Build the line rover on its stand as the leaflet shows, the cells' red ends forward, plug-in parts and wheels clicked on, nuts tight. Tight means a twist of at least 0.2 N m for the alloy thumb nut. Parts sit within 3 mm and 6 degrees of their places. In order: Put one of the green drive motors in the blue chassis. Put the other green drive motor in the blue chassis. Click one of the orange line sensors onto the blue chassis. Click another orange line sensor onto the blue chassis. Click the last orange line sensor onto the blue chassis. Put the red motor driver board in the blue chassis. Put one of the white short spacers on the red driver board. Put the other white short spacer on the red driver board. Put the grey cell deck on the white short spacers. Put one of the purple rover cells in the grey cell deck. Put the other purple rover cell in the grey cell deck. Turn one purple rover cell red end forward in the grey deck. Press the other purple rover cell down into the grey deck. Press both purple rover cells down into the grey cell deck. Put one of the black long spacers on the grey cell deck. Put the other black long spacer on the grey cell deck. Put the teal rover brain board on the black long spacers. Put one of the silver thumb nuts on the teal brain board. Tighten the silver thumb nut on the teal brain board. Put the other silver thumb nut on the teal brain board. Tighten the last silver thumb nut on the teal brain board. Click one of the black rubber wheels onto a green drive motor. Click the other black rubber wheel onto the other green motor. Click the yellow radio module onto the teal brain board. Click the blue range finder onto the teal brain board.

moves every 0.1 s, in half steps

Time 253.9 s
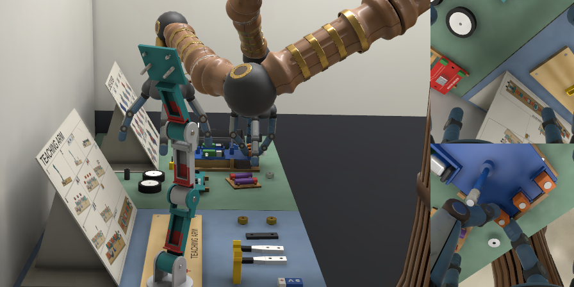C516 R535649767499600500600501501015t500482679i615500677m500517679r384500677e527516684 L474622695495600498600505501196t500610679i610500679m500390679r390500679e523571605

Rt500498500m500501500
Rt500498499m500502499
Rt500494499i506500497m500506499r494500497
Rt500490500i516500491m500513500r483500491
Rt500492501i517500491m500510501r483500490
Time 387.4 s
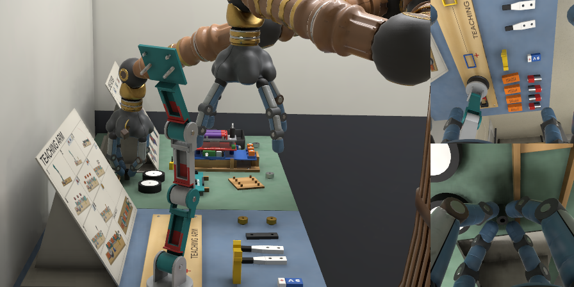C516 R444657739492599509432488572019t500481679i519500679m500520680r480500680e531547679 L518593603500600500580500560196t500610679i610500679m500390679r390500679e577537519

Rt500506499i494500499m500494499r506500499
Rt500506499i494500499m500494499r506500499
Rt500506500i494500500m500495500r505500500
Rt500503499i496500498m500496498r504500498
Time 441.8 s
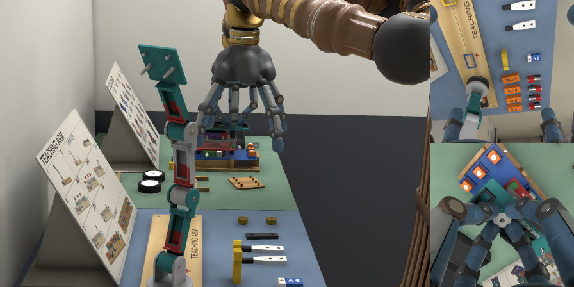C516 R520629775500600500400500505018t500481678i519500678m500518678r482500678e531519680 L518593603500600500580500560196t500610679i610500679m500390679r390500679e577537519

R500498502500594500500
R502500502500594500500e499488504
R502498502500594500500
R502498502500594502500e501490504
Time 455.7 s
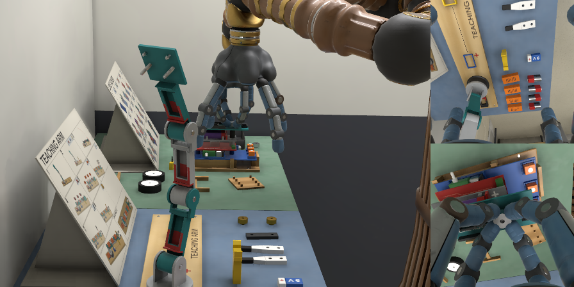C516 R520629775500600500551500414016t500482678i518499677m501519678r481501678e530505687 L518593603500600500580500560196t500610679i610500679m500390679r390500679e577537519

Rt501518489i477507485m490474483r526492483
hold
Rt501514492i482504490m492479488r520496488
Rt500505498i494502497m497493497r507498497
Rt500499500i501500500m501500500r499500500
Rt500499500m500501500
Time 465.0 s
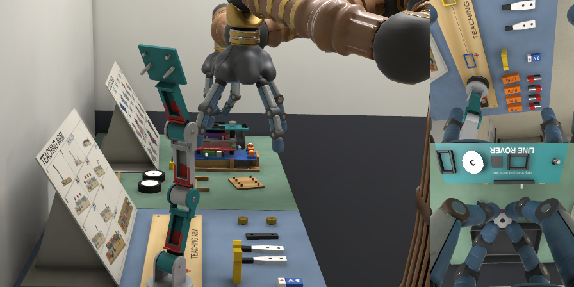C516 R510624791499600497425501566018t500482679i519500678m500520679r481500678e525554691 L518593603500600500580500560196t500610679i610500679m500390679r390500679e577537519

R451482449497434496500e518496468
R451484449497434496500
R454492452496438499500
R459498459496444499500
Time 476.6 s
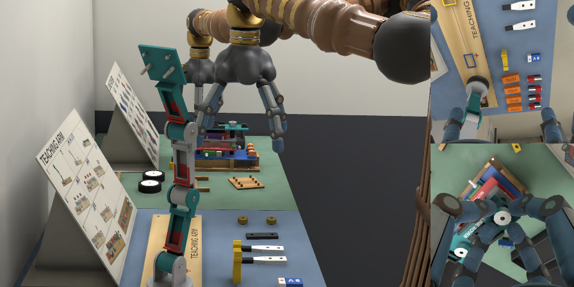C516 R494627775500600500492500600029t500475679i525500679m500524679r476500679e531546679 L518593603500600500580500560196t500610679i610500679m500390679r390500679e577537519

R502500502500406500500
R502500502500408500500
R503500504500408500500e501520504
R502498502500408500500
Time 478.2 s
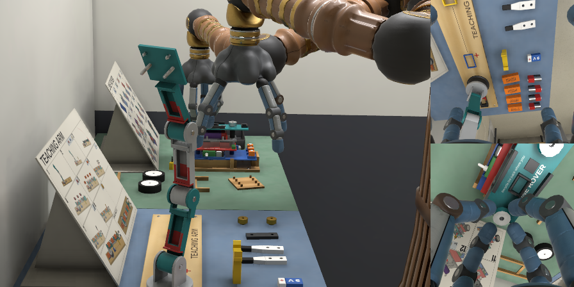C516 R494627775500600500482500402029t500475679i525500679m500524679r476500679e535565680 L518593603500600500580500560196t500610679i610500679m500390679r390500679e577537519

R502502502500432500500
R503510504500470500500
R502510502
Ri499500500m500499500
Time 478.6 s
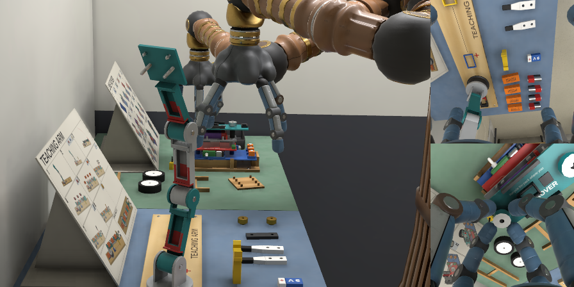C516 R494628775500600500505500400029t500475679i525500679m500524679r476500679e536570681 L518593603500600500580500560196t500610679i610500679m500390679r390500679e577537519

Rt500504500i495500500m500495500r505500500
hold
Rt500504500i494500500m500494500r505500500
Rt500505501i494500500m500497500r501500500
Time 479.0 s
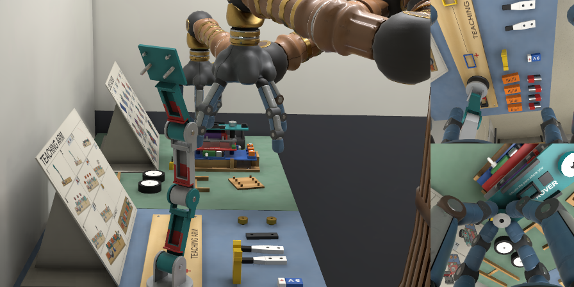C516 R494628775500600500504500400022t500479679i520500680m500520680r479500680e536570681 L518593603500600500580500560196t500610679i610500679m500390679r390500679e577537519

Rt500501499i497500498m500497498r503500498
Rt500505496i491500494m501490494r510500494
Rt500509494i485500491m501483491r517500491
Rt500508496i488500493m501487493r513500493
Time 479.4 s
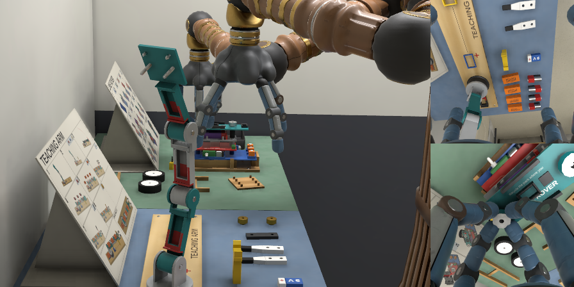C516 R494629775500600500504500400019t500480678i519500679m500518679r480500678e536570681 L518593603500600500580500560196t500610679i610500679m500390679r390500679e577537519

R502498502500526500500e496486499
R503498504500564500500m499488493r512500494
R503498504500586500500t500508496i486502493m498487493r513499494e493470495
R502498502500594500500t500509495i485502492m498485492r515499493
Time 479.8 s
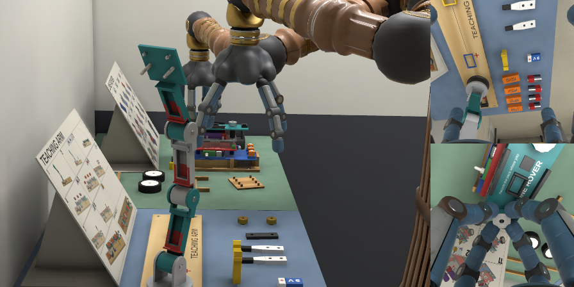C516 R494629775500600500455500411018t500480678i519499678m501518678r481501678e535565680 L518593603500600500580500560196t500610679i610500679m500390679r390500679e577537519

R502498502500594500500t500510494i483502490m498483490r517498491e493470495
R502498502500594500500
R503498504500594500500e494476499
R502498502500594500500
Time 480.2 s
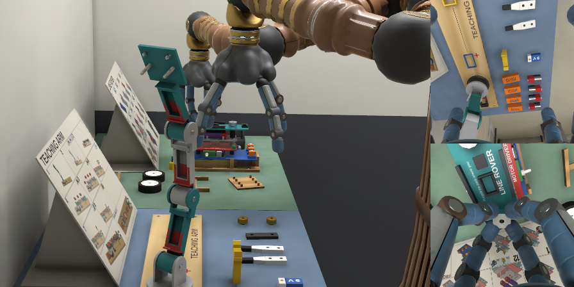C516 R494629775500600500407500463018t500481678i518499678m501518678r481501678e533559679 L518593603500600500580500560196t500610679i610500679m500390679r390500679e577537519

R502498502500594500500e495472497
R502498502500592500500
R503498504500592500500
R503498504500594500500i483503491m497483491r517497491e494478501
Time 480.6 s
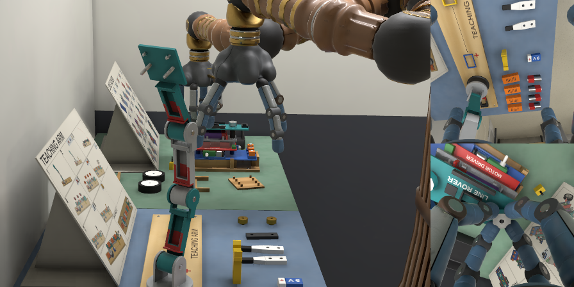C516 R494629775500600500406500534018t500480678i518499678m501518678r481500678e533554679 L518593603500600500580500560196t500610679i610500679m500390679r390500679e577537519

R502498502500594500500
R502498502500594500500e496474499
R502498502498594500500
R502498502500594502500
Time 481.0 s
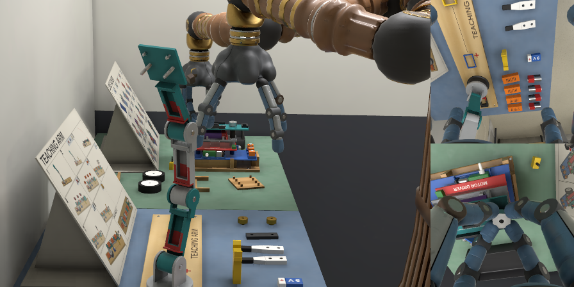C516 R494629775500600500452500588018t500480678i518500678m500518678r481500678e531549679 L518593603500600500580500560196t500610679i610500679m500390679r390500679e577537519

R502498502500592500500e499484496
R502498502498592500500
R502498502500594500500e496484503
R502498502500594500500
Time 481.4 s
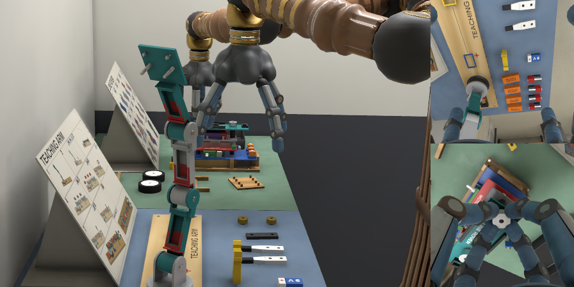C516 R494629775500600500522500597018t500480678i518500678m500518679r481500679e531545679 L518593603500600500580500560196t500610679i610500679m500390679r390500679e577537519

R502498502500594502500e498482500
R502498502500594500500
R502498502500594500500
R502498502500594500500e498484500
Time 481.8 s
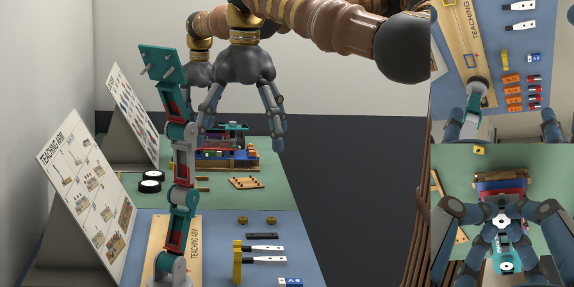C516 R494629775500600500582500558018t500480678i518500678m500518679r481500679e530542679 L518593603500600500580500560196t500610679i610500679m500390679r390500679e577537519

R500498502500592502500
R500498502500592502500
R502498502500594500500e497488505
R502498502500594500500
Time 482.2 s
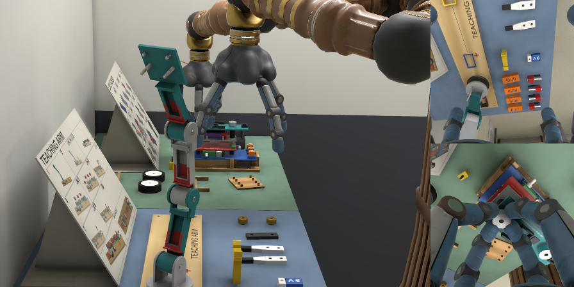C516 R494629775500600500599500489018t500480678i518500678m500518679r481500679e530539680 L518593603500600500580500560196t500610679i610500679m500390679r390500679e577537519

R500498502500594500500i484503491m497483490r517498490
R500498502500594500500e498486500
R500498502500594502500
R501498504500592502500
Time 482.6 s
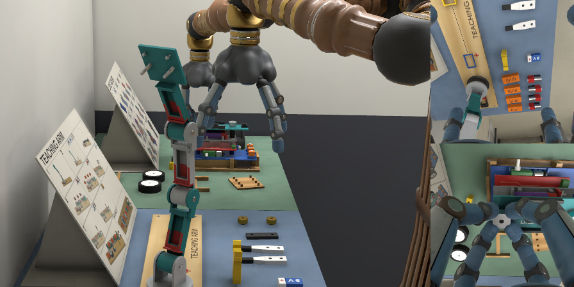C516 R494629775500600500567500426018t500480678i518500678m499518679r481500678e530536680 L518593603500600500580500560196t500610679i610500679m500390679r390500679e577537519

R501498504500574500500e496490503
R501498504500538500500
hold
hold
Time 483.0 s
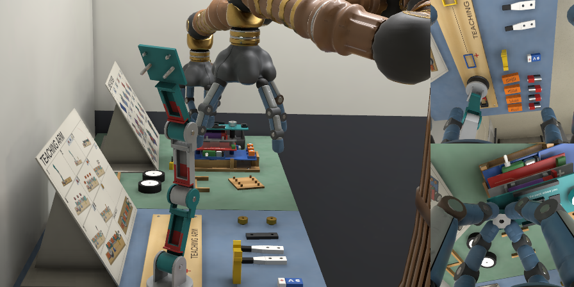C516 R494629775500600500546500411018t500480678i518500678m499518679r481500678e529534681 L518593603500600500580500560196t500610679i610500679m500390679r390500679e577537519

hold
Rt500506497i491502495m498490495r510499495
Rt500501500i499500500m500499500r501500500
Rt500499500i501500500m500501500r499500500
Rt500498500i501500500m500501500r499500500
R502500502t500498499i502500499m500501499r498500499
Rt500498499m500501499
Rt500499500m500501499
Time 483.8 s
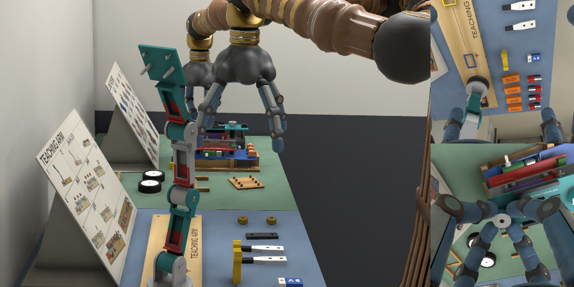C516 R494629775500600500546500411024t500477677i522500678m500521679r478500678e529535680 L518593603500600500580500560196t500610679i610500679m500390679r390500679e577537519

Rt500501500i501500500
R502496502t500501500i501500500m500501500r499500500
R502490502t500499500i503500500m500503500r498500500
R502488502500482500500t500498501
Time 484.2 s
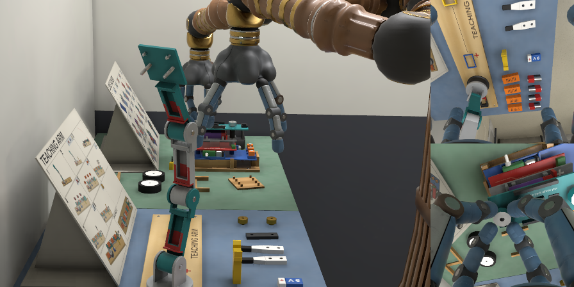C516 R494627775500600500548500412026t500477677i523500678m500523678r477500678e530534680 L518593603500600500580500560196t500610679i610500679m500390679r390500679e577537519

R502492502500444500500r498500501
R503498504500416500500t500499501i501500501r499500501e500508500
R503500504500408500500t500499501
R502500502500406500500
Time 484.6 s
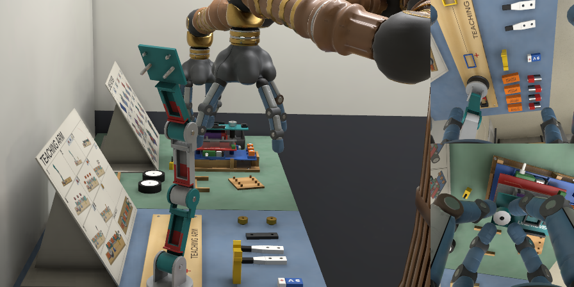C516 R494627775500600500591500458029t500475679i525500679m500524678r475500679e530536680 L518593603500600500580500560196t500610679i610500679m500390679r390500679e577537519

R502498502500406500500e502510498
R502498502500406500500
R502500502498408500500e498510502
R503500504498408500500
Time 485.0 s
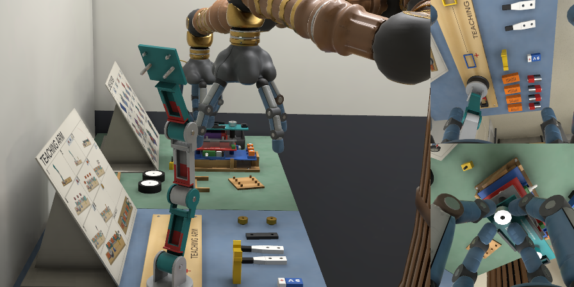C516 R494627775500600500596500528029t500475679i525500679m500524678r475500679e530538679 L518593603500600500580500560196t500610679i610500679m500390679r390500679e577537519

R503500504500406500500e502510498
R502500502500406500500
R502498502500408500500
R503498504500408500500e502512498
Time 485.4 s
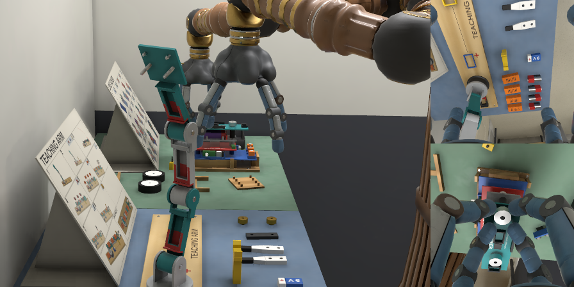C516 R494627775500600501553499585029t500475679i525500679m500524678r475500679e531541679 L518593603500600500580500560196t500610679i610500679m500390679r390500679e577537519

R502500502500406500500
R502500502498406500500
R503500504498406500500e499514504
R501500504500406500500
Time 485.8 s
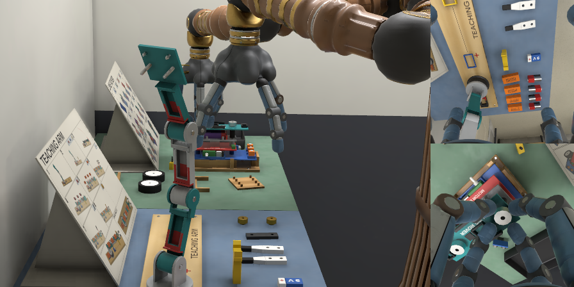C516 R494627775500600500483500599029t500475679i525500679m500524678r475500679e531544679 L518593603500600500580500560196t500610679i610500679m500390679r390500679e577537519

R502500502500408500500e502514500
R502500502500408500500
R502498502500406500500e502516500
R502500502500406500500
